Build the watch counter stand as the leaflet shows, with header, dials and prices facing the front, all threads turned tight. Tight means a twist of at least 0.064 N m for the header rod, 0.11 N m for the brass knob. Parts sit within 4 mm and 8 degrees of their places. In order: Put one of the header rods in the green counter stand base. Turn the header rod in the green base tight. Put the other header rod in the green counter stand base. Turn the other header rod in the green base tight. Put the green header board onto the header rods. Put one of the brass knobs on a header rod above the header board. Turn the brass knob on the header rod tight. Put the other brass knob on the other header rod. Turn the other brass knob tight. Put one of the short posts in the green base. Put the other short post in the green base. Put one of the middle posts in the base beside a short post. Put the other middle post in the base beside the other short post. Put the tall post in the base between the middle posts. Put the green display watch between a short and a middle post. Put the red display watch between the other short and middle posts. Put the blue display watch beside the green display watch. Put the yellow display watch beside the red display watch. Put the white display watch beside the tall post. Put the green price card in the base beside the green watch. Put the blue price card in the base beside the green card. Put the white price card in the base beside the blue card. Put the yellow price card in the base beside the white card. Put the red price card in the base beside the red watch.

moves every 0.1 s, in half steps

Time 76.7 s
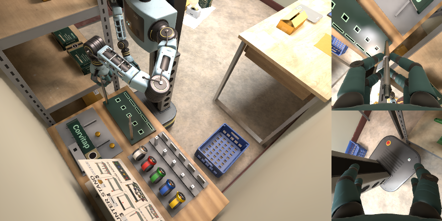C558 R461822535531579447412545516112t519434631i519566631m481566631r481434631e433710598 L442708417500600500401500511009t519512631i519487631m481494628r481506628e507673384

Lt500492497i499514494m500505498r500495498
Li499514494
Lt500493497i499513494m500504498
L499498504500484500500t500496499i499507498m500502499r500498499
L495498503500456500500t499500500i500501500m500501500r500499500
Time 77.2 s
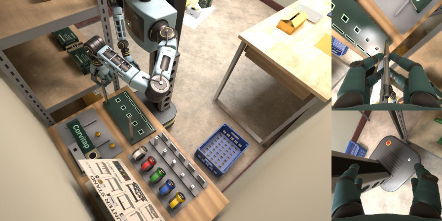C558 R461822536531579447412545516112t519434631i519566631m481566631r481434631e433710598 L442708417500600500401500512010t519513631i519487631m481494628r481506628e508673384

L489498501500418500500t500502500i500498500m500498500r500502500e489494501
L484500498500384500500t500504500i500496500m500496500r500504500e485494502
L481500493500360500500t500504500m500496500r500504500e485494502
L480500489500348500500m500496500r500504500e485498502
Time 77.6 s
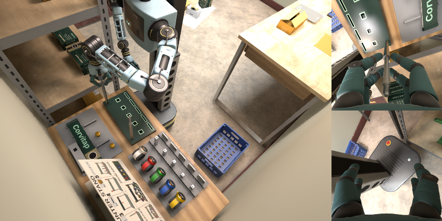C558 R461822536531579447412545516112t519434631i519566631m481566631r481434631e433710598 L439708417500600500408500460017t519516631i519483631m481490628r481510628e506672385

L484500483500344500500m500494502r500505502e494498500
L488500481500342500500t500501500i500499500m500494502r500506502
L493498478500342500500m500494502r500505502
L500498477500342500500r500504501
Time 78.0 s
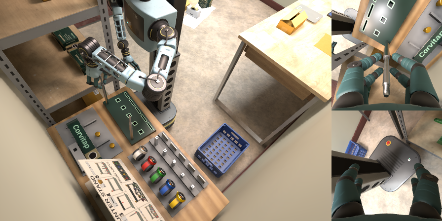C558 R461822536531579447412545516112t519434631i519566631m481566631r481434631e433710598 L437708414500600500471500404020t519518631i519482631m481484630r481515630e505672385

L504498476500342500500r500503501
L508500477500342500500
L514500479500342500500e519498497
L517500482500342500500e524496496
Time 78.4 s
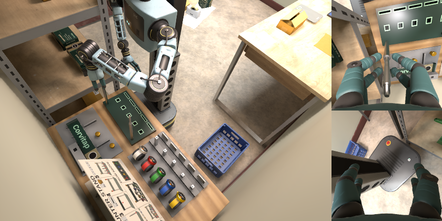C558 R461822536531579447412545516112t519434631i519566631m481566631r481434631e433710598 L437708411500600500545500411020t519518631i519482631m481482631r481518631e507673385

L522498487500344500500e528494495
L525498490500344500500
L526498496500342500500
L527498501500342500500
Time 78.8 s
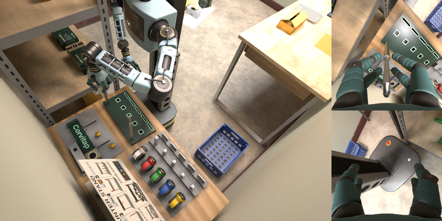C558 R461822536531579447412545516112t519434631i519566631m481566631r481434631e433710598 L441708408500600500599500487020t519518631i519482631m481482631r481518631e511672384

L525498506500342500500
L524500510500342500500
L521500516500342500500e517496498
L517500521500342500500e511496499
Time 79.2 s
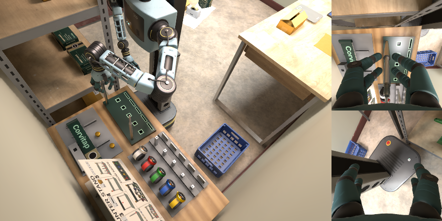C558 R461822536531579447412545516112t519434631i519566631m481566631r481434631e433710598 L444708409500600500580500559020t519518631i519482631m481482631r481518631e514672384

L513498524500342500500e500494500
L508500525500342500500e498498500
L504498524502352500500t500495500i500506499m500504500r500495500e494498500
L501498521502370500500
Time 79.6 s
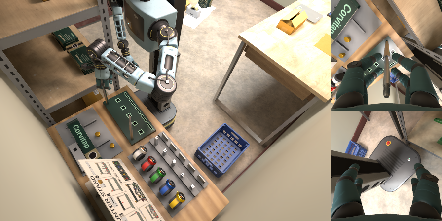C558 R461822536531579447412545516112t519434631i519566631m481566631r481434631e433710598 L446708413500600500497500600018t519517631i519483631m481483631r481517631e514671384

Lt500495500i500505500m500504500r500495500
L503498505500484500500t500498499i500502499r500498499
L503500495500550500500t500495498i500508497m500507498r500493497
L504500484500602500500t500491496i500514494m500512495r500488495
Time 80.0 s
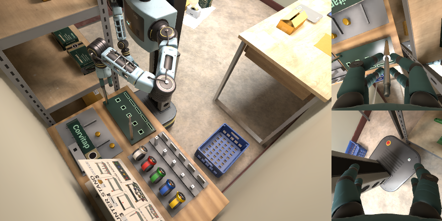C558 R461822536531579447412545516112t519434631i519566631m481566631r481434631e433710598 L446708414500600500472500596011t519513631i519486631m481488630r481512630e513672384

L501500480500632500500t500491496i500516493m500513494r500487494
L499498479500644500500t500490496i500517493m500510495r500490495
L493498480500650500500i500516493e502494499
L488498481500650500500r500492497e494496500
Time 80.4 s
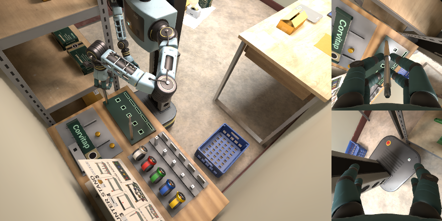C558 R461822536531579447412545516112t519434631i519566631m481566631r481434631e433710598 L445708411500600501545499589009t519513630i519487630m481494628r481506627e514672384

L485498484500652502500e489496501
L483498487500652502500e487500501
L479500493500652502500
L478498497500652502500
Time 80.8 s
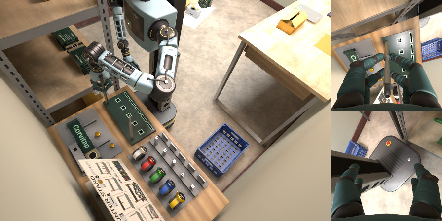C558 R461822536531579447412545516112t519434631i519566631m481566631r481434631e433710598 L443708409500600501593500537009t519513630i519487630m481494628r481505628e512672384

L479498503500652500500
L480498507500652500500
L481498512500652500500
L483498516500650502500e479498503
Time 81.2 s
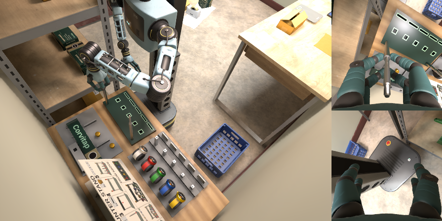C558 R461822536531579447412545516112t519434631i519566631m481566631r481434631e433710598 L439708409500600501589500455009t519513630i519487630m481494628r481505628e508673384

L487498519500650502500e483498502
L490498522500650502500e483496502
L496498524500652500500e485498502
L500500525500652500500e489498501
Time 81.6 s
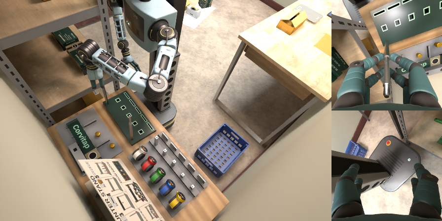C558 R461822536531579447412545516112t519434631i519566631m481566631r481434631e433710598 L437708412500600500517500402009t519513630i519487630m481494628r481505628e505672385

L504500524500652500500
L511498523500652500500
L515498522500652500500
L518500519500652500500
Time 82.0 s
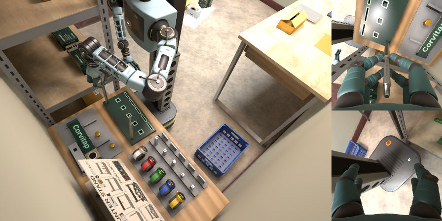C558 R461822536531579447412545516112t519434631i519566631m481566631r481434631e433710598 L438708416500600500438500421009t519513630i519487630m481494628r481505628e505672385

L521500514500650500500
L524498510500650500500
L523498506500640500500e522496495
L522498503500624500500
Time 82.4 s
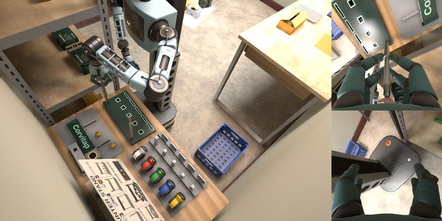C558 R461822536531579447412545516112t519434631i519566631m481566631r481434631e433710598 L441708418500600500400500491009t519513630i519487630m481494628r481505628e507673385

L516498500500592500500
L510498501500556500500
hold
hold
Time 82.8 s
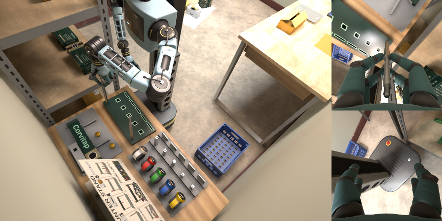C558 R461822536531579447412545516112t519434631i519566631m481566631r481434631e433710598 L443708417500600500405500530009t519513630i519487630m481494628r481505628e509672384

hold
hold
L497498503500472500500t500493497i500512495m500506497r500494497
L493498504500440500500t500498499i500504498m500502499r500498499
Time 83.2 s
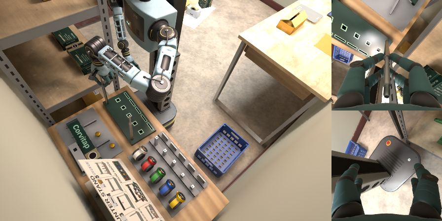C558 R461822536531579447412545516112t519434631i519566631m481566631r481434631e433710598 L443708417500600500405500530009t519513630i519487630m481494628r481506628e508672384

L487498503500402500500t500501500i500499500m500499500r500501500
L482500499500374500500t500503500i500497500m500497500r500503500
L481500495500358500500t500504500i500496500m500496500r500504500
L480500491500350500500m500497500e485496502
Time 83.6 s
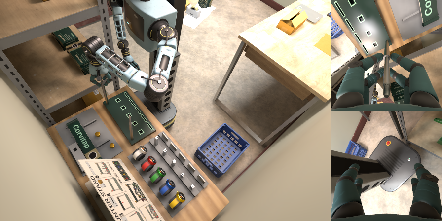C558 R461822536531579447412545516112t519434631i519566631m481566631r481434631e433710598 L440708417500600500405500470015t519516630i519484631m481491628r481508628e506673385

L483500487500348500500t500501500m500496501r500505501e489494501
L486498482500346500500t500501500m500495502r500507502
L490498481500346500500i500499500m500494502r500507502
L495498478500346500500m500495502
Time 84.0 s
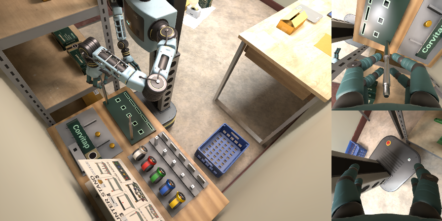C558 R461822536531579447412545516112t519434631i519566631m481566631r481434631e433710598 L437708415500600501459501409019t519518630i519482631m481486630r481515630e505672385

L500500477498346500500m500496501r500503501
L504500476498346500500r500502501
L510500478500346500500e517496496
L516498479500346500500e519494497
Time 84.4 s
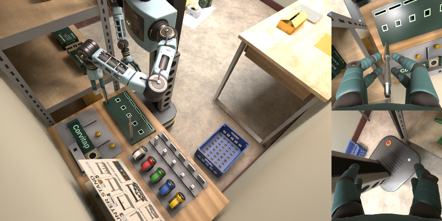C558 R461822536531579447412545516112t519434631i519566631m481566631r481434631e433710598 L437708411500600500541500409020t519518631i519482631m481482631r481518631e506673385

L518498484500346500500r500501500e524494496
L522498487500346500500
L525500492500346500500
L526500496500346500500
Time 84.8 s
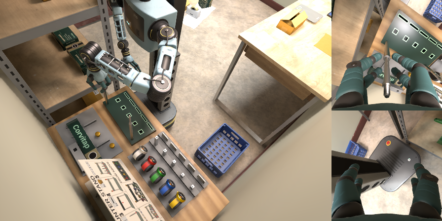C558 R461822536531579447412545516112t519434631i519566631m481566631r481434631e433710598 L440708409500600500596500471020t519518631i519482631m481482631r481518631e510672384

L526500503500346500500
L525500506500348500500
L524500512500346500500e515494500
L521498516500346500500e513496499
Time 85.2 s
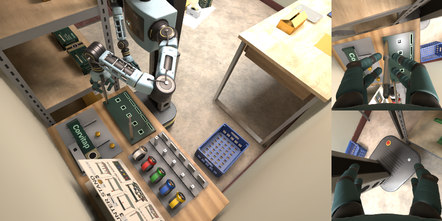C558 R461822536531579447412545516112t519434631i519566631m481566631r481434631e433710598 L444708409500600500585500552020t519518631i519482631m481482631r481519631e513672384

L515498520500346500500e509494498
L513498522502346500500e502496500
L508500525500346500500e498500500
L504498526500350500500t500496500i500504500m500504500r500495500e492496500
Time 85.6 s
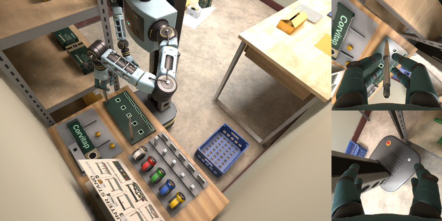C558 R461822536531579447412545516112t519434631i519566631m481566631r481434631e433710598 L446708412500600500517500598020t519518631i519482631m481482631r481519631e514672384

L500500523500366500500e487500501
L498498518500392500500i500504500m500504500e487500501
L500498508500454500500i500501500m500502500r500499500
L504498499500518500500t500498499i500505498m500505498r500495498
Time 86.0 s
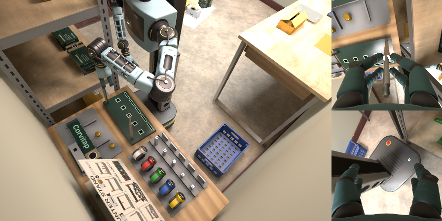C558 R461822536531579447412545516112t519434631i519566631m481566631r481434631e433710598 L445708415500600500459500591013t519514631i519485631m481486631r481514631e512672384

L505500489500580500500t500494498i500511496m500510496r500489496
L506500483500618500500t500491496i500516493m500514494r500485493
L502500478500638500500r500489495
L497498479500648500500t500491497i500515494r500492497
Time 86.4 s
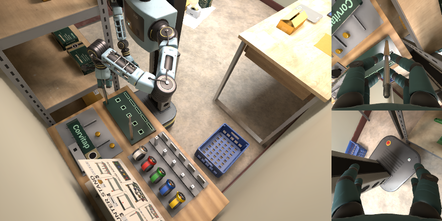C558 R461822536531579447412545516112t519434631i519566631m481566631r481434631e433710598 L446708413500600500507500600009t519512630i519487630m481494628r481506628e514672384

L493498480500650500500e500496500
L488498481500652500500e500496498
L485498484500652500500
L482500489500652500500
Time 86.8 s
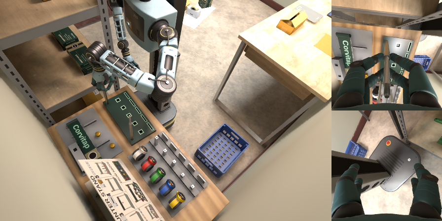C558 R461822536531579447412545516112t519434631i519566631m481566631r481434631e433710598 L445708410500600500571500570009t519513630i519487630m481494628r481506628e514672384

L479500495500652500500
L478500498500652502500
L479500503500652502500
L479500509500652500500e477498502
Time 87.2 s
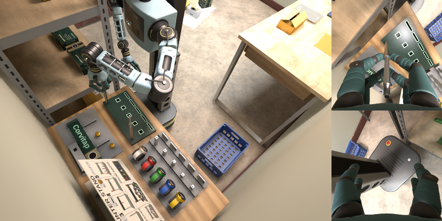C558 R461822536531579447412545516112t519434631i519566631m481566631r481434631e433710598 L441708408500600500599500484009t519512630i519487630m481494628r481505628e510673384

L480500514500652500500e477496502
L483498516500650500500
L486498521500650502500
L492500523500650502500
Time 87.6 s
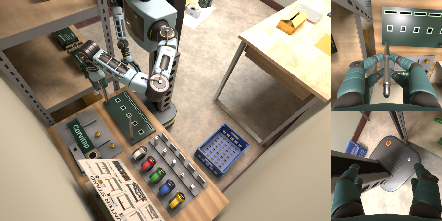C558 R461822536531579447412545516112t519434631i519566631m481566631r481434631e433710598 L437708410500600500554500416009t519513630i519487630m481494628r481505628e507672384

L496500526500652500500
L500500525500652500500
L506500524500652500500e491496502
L511500523500652502500
